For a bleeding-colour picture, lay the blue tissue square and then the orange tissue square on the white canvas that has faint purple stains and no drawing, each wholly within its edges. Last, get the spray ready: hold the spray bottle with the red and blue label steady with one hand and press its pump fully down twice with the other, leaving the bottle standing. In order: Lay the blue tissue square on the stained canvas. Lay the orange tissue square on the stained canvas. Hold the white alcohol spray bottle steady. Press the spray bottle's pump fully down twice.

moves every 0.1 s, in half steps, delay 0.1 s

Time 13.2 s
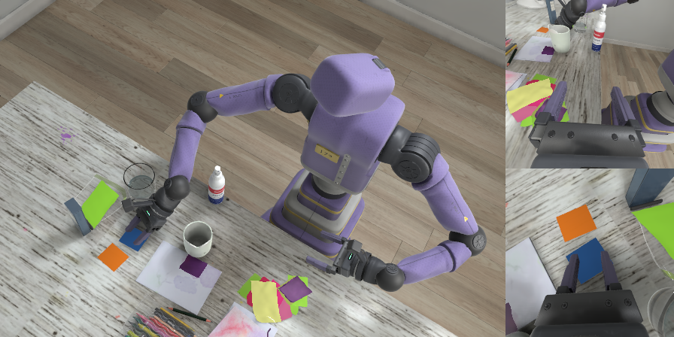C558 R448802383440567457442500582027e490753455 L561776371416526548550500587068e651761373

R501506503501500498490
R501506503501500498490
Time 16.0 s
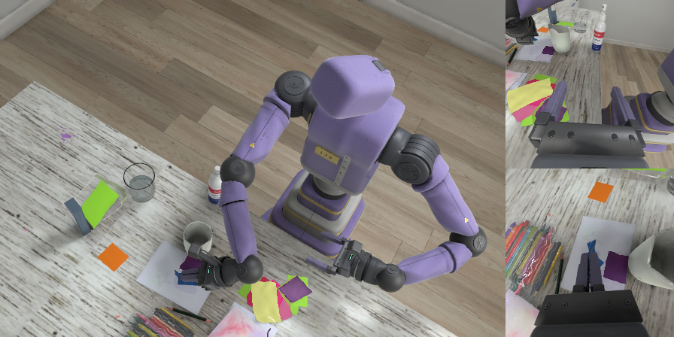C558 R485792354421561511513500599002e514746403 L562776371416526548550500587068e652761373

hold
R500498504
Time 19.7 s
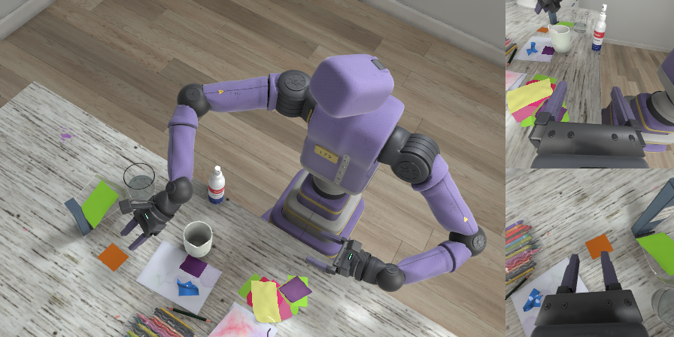C558 R447783372437564457443499582033e485734446 L561776371416526548550500587068e652761373

R495508511
hold
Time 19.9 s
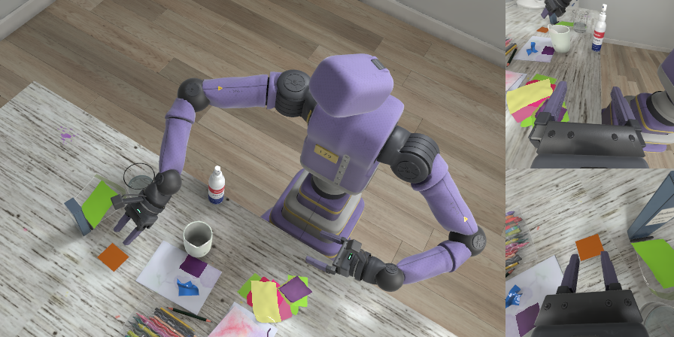C558 R444787376441564451436500577033e485735451 L561776371416526548550500587068e652761373

R503498499500500500500
hold
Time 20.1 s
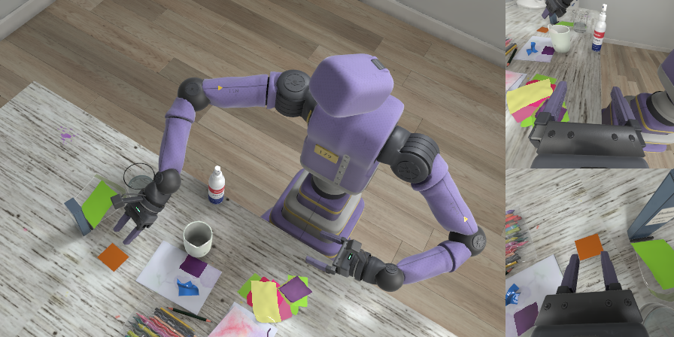C558 R444787376441564451436500577033e485735451 L561776371416526548550500587068e652761373

hold
hold
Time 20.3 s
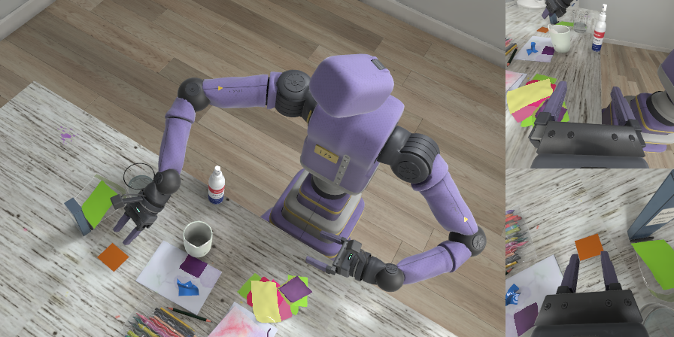C558 R444787376441564451436500577033e485735451 L561776371416526548550500587068e652761373

hold
R504498500
R505498499
R504498498
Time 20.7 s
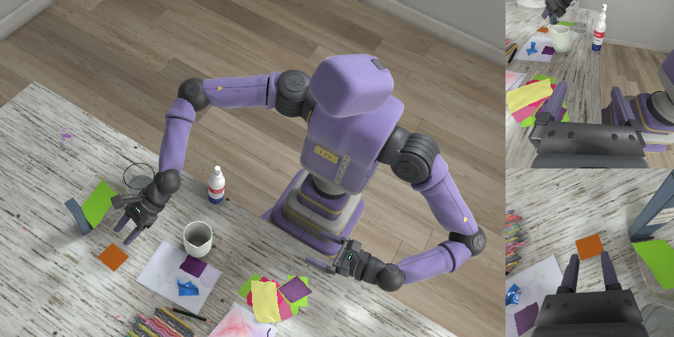C558 R444787376441564451436500577033e485736450 L561776371416526548550500587068e652761373

hold
hold
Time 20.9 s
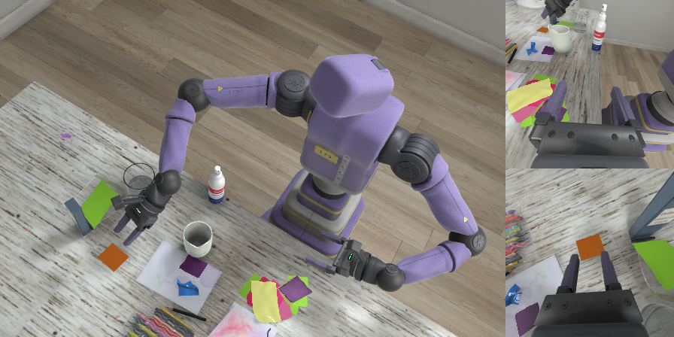C558 R444787376441564451436500577033e485736450 L561776371416526548550500587068e652761373

hold
R487524487501488498500e501504468
R472552473504478498500
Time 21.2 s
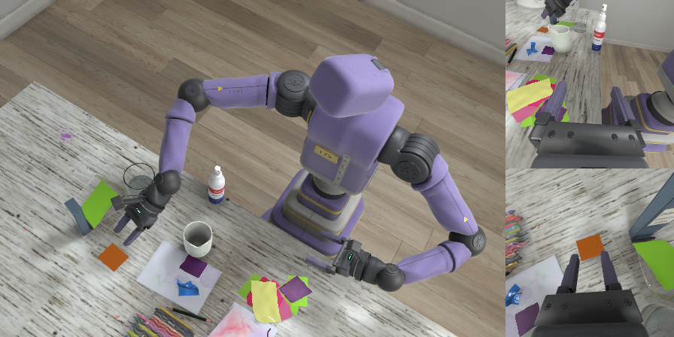C558 R444787376441564451436500577033e485736450 L561776371416526548550500587068e652761373

R468556471504478498500
R474552477502480497500
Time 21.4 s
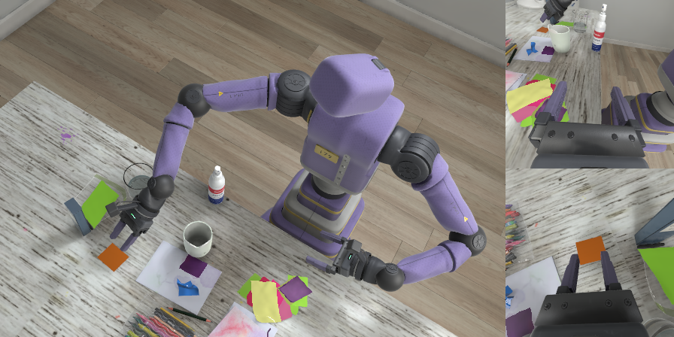C558 R440795372448566446428500570033e487738441 L561776371416526548550500587068e652761373

R485538486500488500500
R494522494
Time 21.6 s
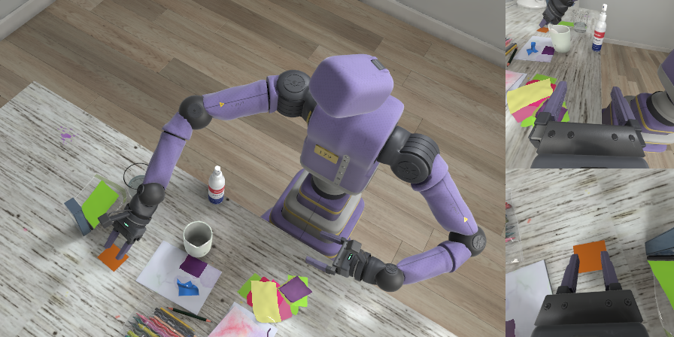C558 R437799370452567444424500565033e487739438 L561776371416526548550500587068e652761373

R502512501
R505506503
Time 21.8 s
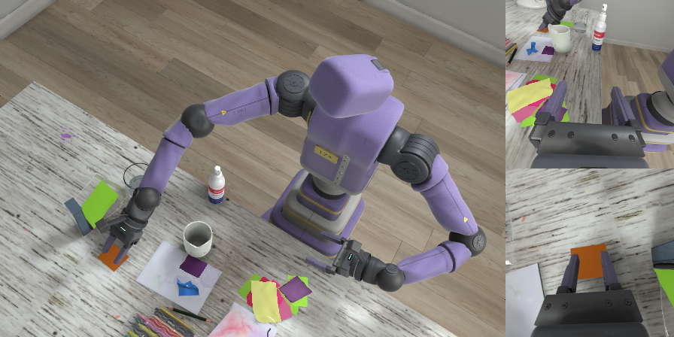C558 R436802368452566443423500564033e489741434 L561776371416526548550500587068e652761373

R505506503500500500490
R505506503501500498490
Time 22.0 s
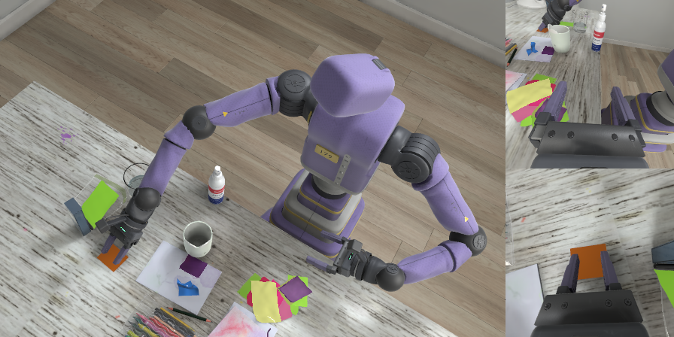C558 R436802368452566442423500564033e489741434 L562776371416526548550500587068e652761373

R505506503501500498490
R507506504503500499490
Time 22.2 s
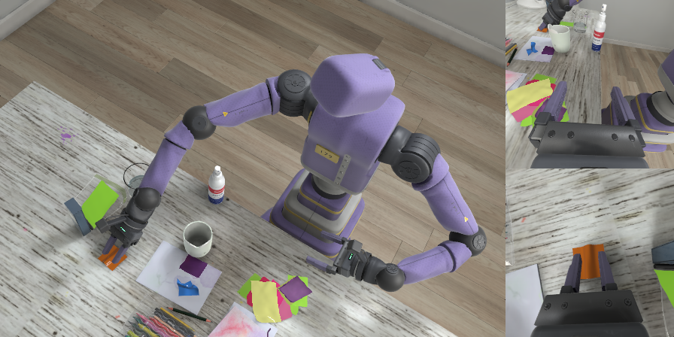C558 R436802368452566442423500564023e489741434 L561776371416526548550500587068e651761373

R507506504501500498490
R507506504500500500493
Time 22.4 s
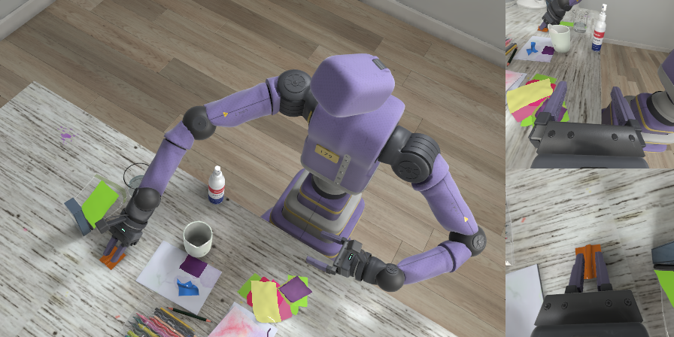C558 R436802368452566443423500564013e489741434 L561776371416526548550500587068e651761373

R506506506500500500493
hold
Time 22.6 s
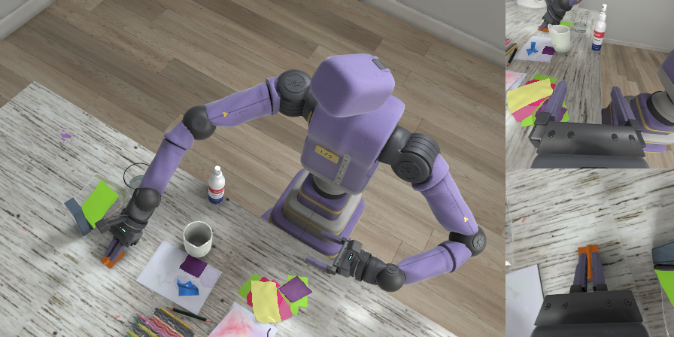C558 R436802368452566442423500564003e489742434 L561776371416526548550500587068e651761373

R504506505503500499495
hold
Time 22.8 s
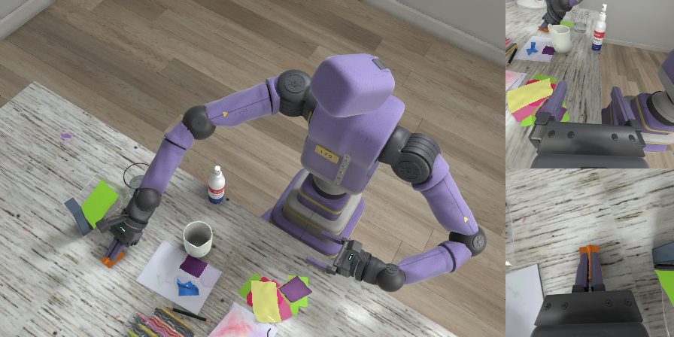C558 R436802368452565442423500564003e489742434 L561776371416526548550500587068e651761373

hold
hold
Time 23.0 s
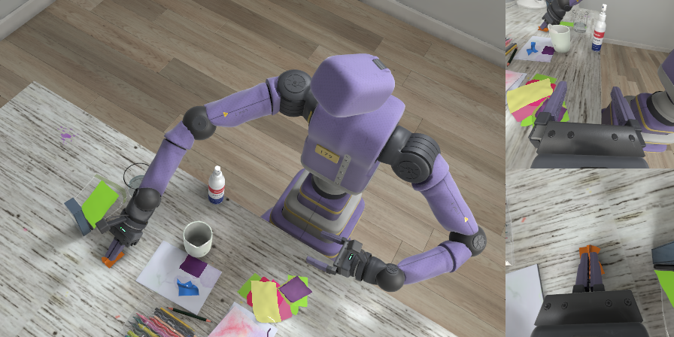C558 R436802368452566442423500564002e489742434 L562776371416526548550500587068e651761373

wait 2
R508480507505500496500
R512454507507496492500
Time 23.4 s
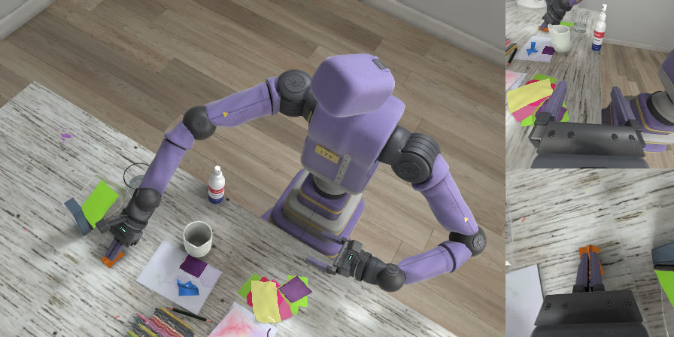C558 R436802368452566442423500564002e489742434 L561776371416526548550500587068e651761373

R527444502506484494500
R543452498504472498500
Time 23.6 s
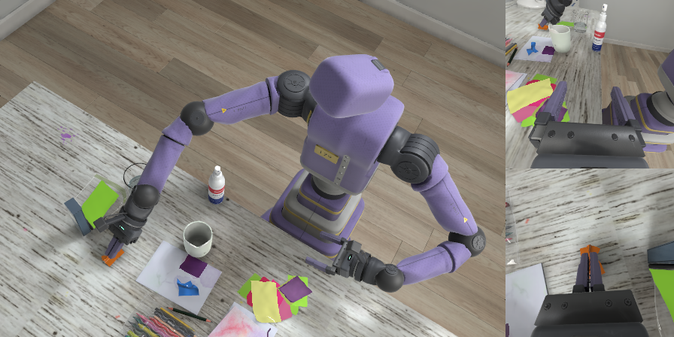C558 R437796369455569443421500562002e487735438 L561776371416526548550500587068e652761373

R550466495503466499500
R552478492503462499500
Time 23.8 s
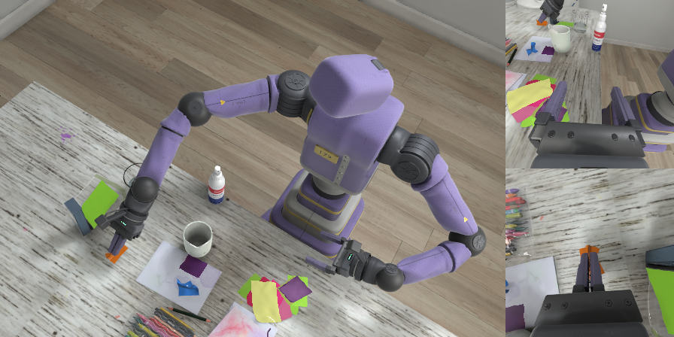C558 R440792368461570441417500555002e486734440 L561776371416526548550500587068e652761373

R550488491501460498500
R547492491498462499500
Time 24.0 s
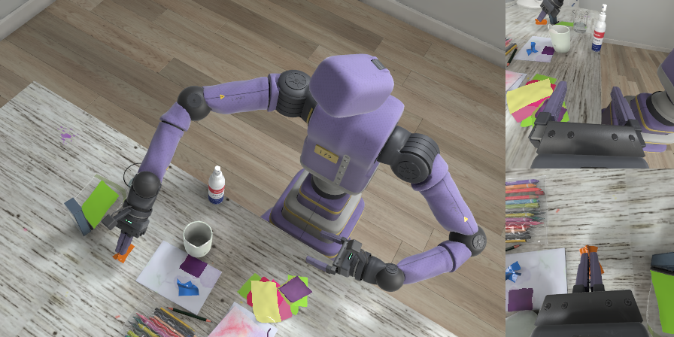C558 R446790367469571437410499543002e486733442 L561776371416526548550500587068e652761373

R547496491496462500500
R546500493496460500500
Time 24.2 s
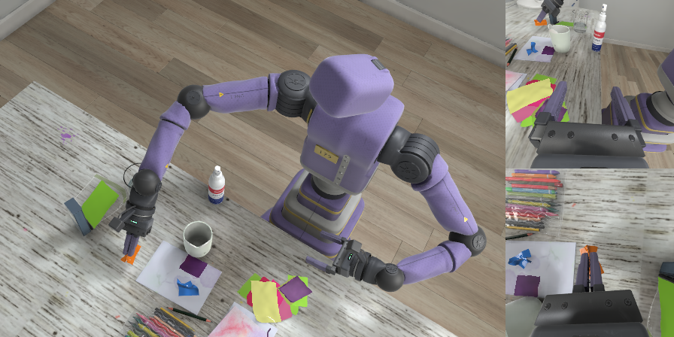C558 R450789366479571433404500529002e486734444 L561776371416526548550500587068e652761373

R542502493496462500500
R542504493496462500500
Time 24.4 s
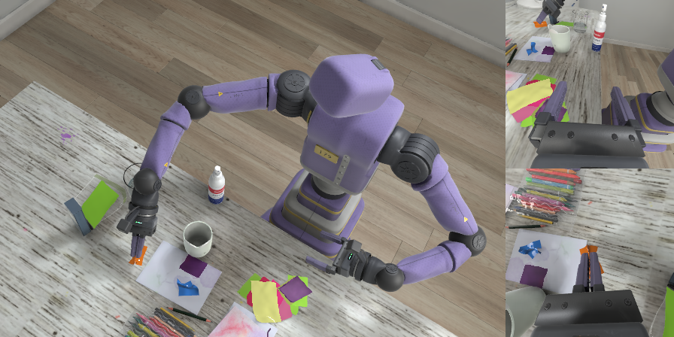C558 R455789365490570429401501515002e486737445 L561776371416526548550500587068e652761373

R542506493496462500500
R539506493496460500500
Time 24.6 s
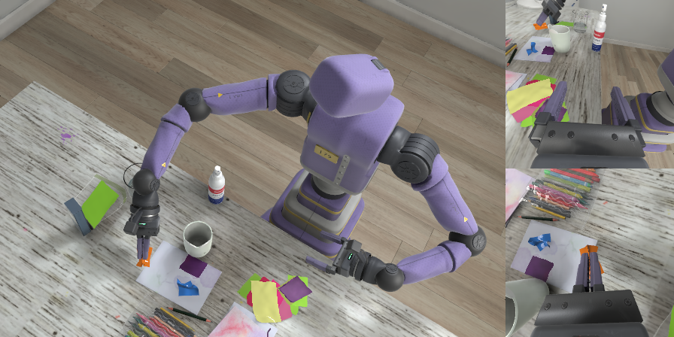C558 R460790364503568427400501497002e486741445 L561776371416526548550500587068e652761373

R539508493495460501500
R541508494495462501500
